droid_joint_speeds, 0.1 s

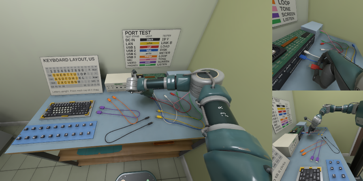R joints 90 25 -108 94 -124 100 -12, 604 -114 65, 41 1 -91, 3 -100 0, 4, tips 18 32 107, 19 58 109, 7 45 63, -10 42 56, -22 42 51. Torso joints 665. Base. Head -4 45. Camera 135 -7 568, 70 -5 -71, -7 -100 0

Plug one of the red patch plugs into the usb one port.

[-0.09, -0.11, -0.03, -0.36, -0.06, -0.19, -0.15, 1.00, 0.000, 0.000, 0.000, 0.000, 0.000, 0.000, 0.000, 0.000, 0.000, 0.000, 0.000, 0.000, 0.000, 0.000, 0.000, 0.000, 0.000, 0.000, 0.00, 0.00, 0.00]
